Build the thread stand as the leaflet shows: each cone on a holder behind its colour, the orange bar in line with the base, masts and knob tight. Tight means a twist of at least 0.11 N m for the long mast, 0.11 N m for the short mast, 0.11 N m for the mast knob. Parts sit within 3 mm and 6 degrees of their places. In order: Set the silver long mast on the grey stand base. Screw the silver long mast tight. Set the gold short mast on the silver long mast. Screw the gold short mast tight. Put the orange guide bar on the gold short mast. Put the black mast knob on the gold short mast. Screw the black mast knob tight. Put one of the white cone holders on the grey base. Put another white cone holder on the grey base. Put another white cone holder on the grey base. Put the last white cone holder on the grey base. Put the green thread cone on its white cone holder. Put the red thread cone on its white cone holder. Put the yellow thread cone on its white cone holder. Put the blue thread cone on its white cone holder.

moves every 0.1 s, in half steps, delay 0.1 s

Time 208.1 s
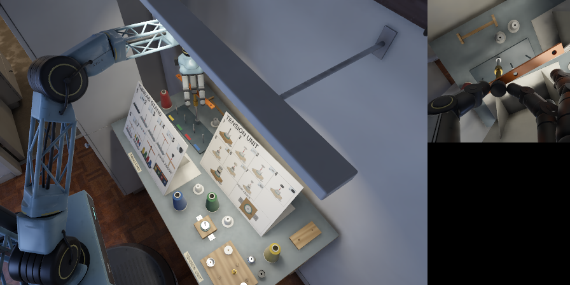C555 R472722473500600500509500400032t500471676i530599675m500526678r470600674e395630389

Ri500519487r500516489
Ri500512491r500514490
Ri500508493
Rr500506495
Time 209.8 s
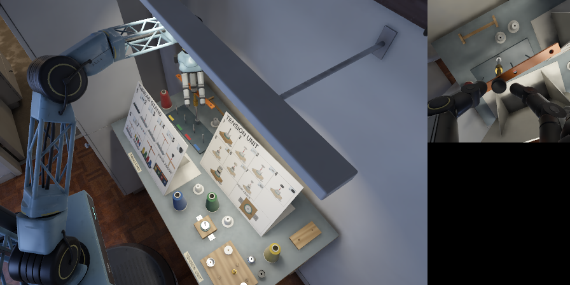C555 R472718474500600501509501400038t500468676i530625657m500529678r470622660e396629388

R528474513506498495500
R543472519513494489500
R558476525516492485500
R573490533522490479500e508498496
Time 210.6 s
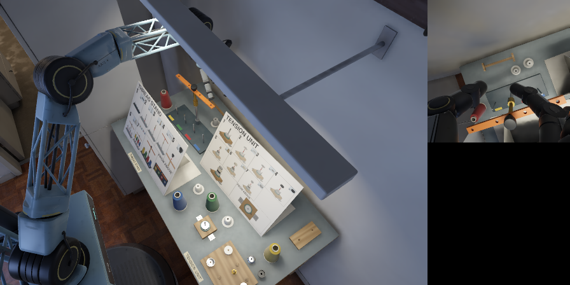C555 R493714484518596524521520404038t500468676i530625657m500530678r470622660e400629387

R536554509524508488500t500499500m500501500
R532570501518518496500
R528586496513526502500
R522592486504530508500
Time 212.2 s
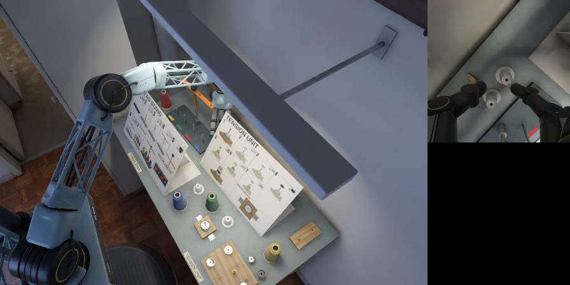C555 R506770468510599494471497404040t500467676i530625657m500530678r470622660e413662406

hold
R501516496495502504500
R500532490491504506500
R499546487487506508500
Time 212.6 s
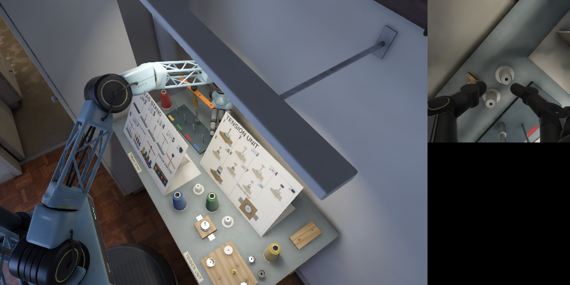C555 R506770468508599493471495404040t500467676i530625657m500530678r470622660e414663406

R498546486487506508500t500501500m500499500r500503497
R498540486489504505500r500505496e514544515
R500530490492502504500t500502500r500503497e507534510
R499516494m500498500
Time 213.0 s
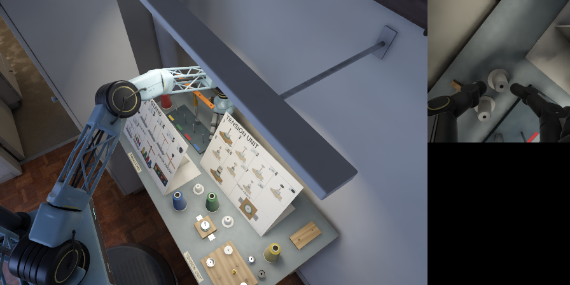C555 R506781464503599483468485407039t500468676i530625657m500530678r470623659e418674409

R501512496497500500500t500505499i500496503m500493499r500498501
Rt500501500i500500501m500499500r500501499
Ri500501499
Rt500501500m500500501
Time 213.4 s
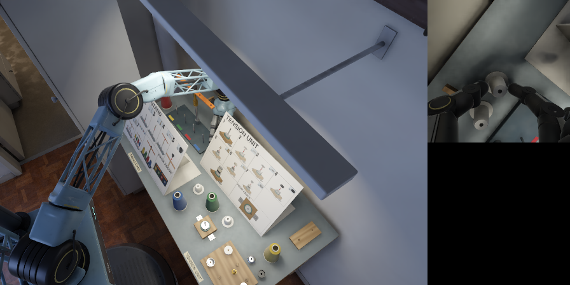C555 R506783464502598481468483407032t500471676i530623658m500526678r470623658e419675409

Rt500505500i500501499m500495500
Rt500508500m500491500
Rt500505500m500495500
Rt500501500m500499500
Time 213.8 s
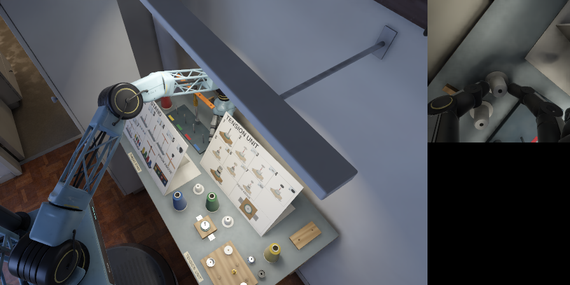C555 R506783464502598481468483407026t500474676i530624657m500523678r470625657e419675409

Rt500503499i500499502m500494498r500498502
Rt500508497i500495505m500487495r500493506
Rt500511496i500493506m500482493
Ri500493506r500492506
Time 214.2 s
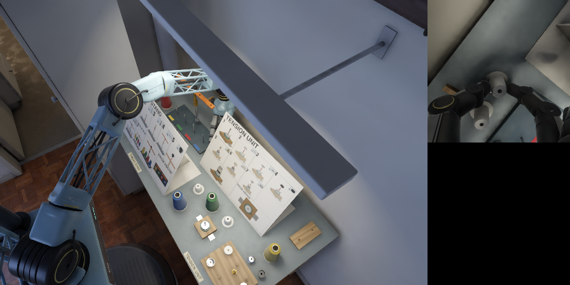C555 R506783464502598481468483407022t500475676i530621660m500521677r470620661e419675409

Rt500512496i500492506m500483494r500492506
Ri500492506r500492506
Ri500492506r500492505
Ri500492505r500492505
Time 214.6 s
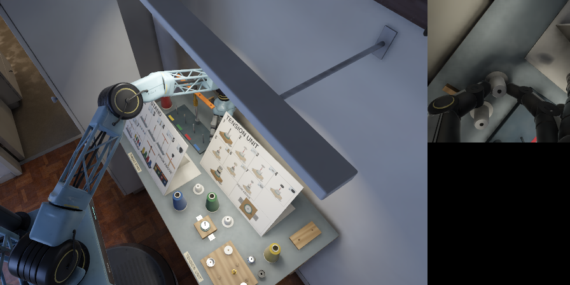C555 R506783464502598481468483407022t500476676i530613667m500521677r470612667e419675409

R500496500i500492505r500492505
R500480500r500492505
R499460504503500500500i500494504r500492505
R499440512509498494500i500495503r500493503
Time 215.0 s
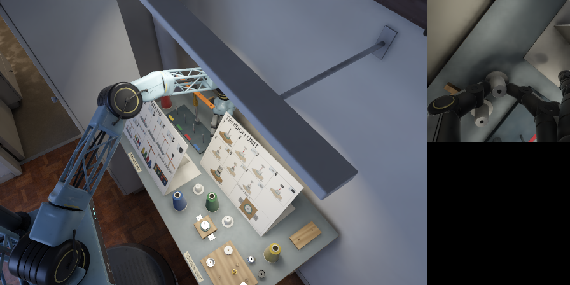C555 R506780464502598481468483407022t500476676i530604672m500521677r470602673e418675409

R499428522515496489500
R499416536523490485500i500499500r500497501
R502410548531484481500r500498501
R501410553536476477500i500499500
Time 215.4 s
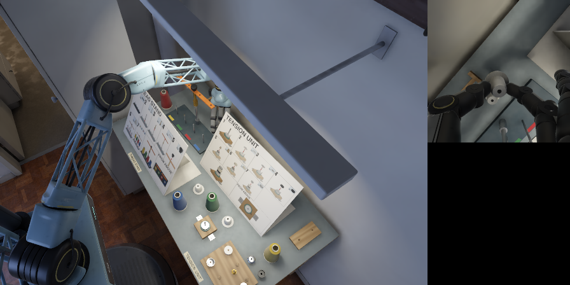C555 R506762472513599499474502403022t500476676i530600674m500521677r470596676e410657405

R500412552535470476500i500497501
R499412546532464473500
R496412539526460474500i500497501
R490408525519458477500i500497501
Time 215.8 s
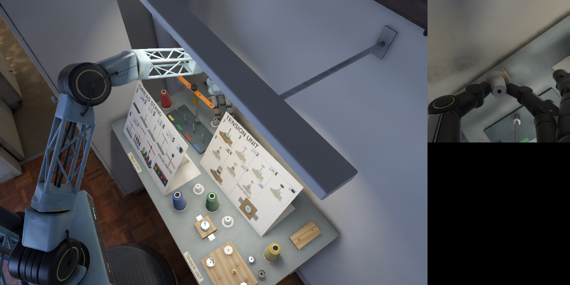C555 R506744483527593526501527404022t500476676i530597675m500521677r470595676e404639395

R482404511511456481500
R469402495505456484500
R457402481498458486500
R445412467493462485500
